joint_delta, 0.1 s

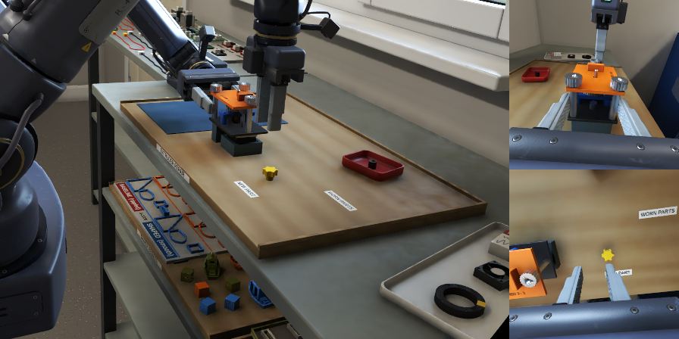R joints -14 41 15 83 -30 70 43, 500 -49 108, 0 0 -100, -4 -100 0, 32. L joints 21 51 3 86 56 80 41, 510 117 80, -1 -99 -13, -100 1 0, 65. Torso joints 409. Camera 37 -844 405, 45 80 -39, 88 -46 8

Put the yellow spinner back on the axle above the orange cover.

R559506550531457481225500 L500500500501500497499490
